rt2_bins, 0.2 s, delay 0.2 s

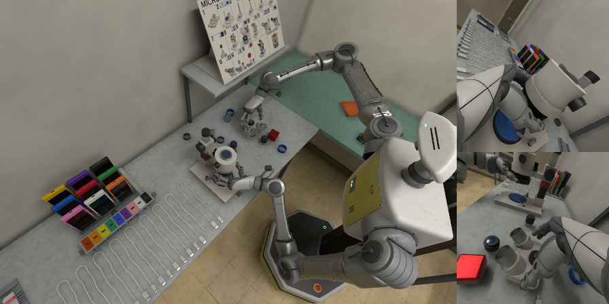R 592 -333 71, -20 17 -96, 59 81 2, 104, tips 9 -10 133, 25 112 135, 7 113 136, -11 43 71. L 630 12 128, 81 -55 -21, -56 -83 2, 80, tips 11 -1 133, 26 -97 136, 6 -97 135, -11 -47 60. Base. Camera 501 491 995, 13 -54 -83, -94 -34 7

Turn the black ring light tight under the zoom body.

0 128 128 128 128 128 128 1 128 128 128 128 128 128 128 128 128 128 128 128 128 129 128 130 129 100 46 127 132 128 128 125 128 128 125 128 128 128 128 128 128 128
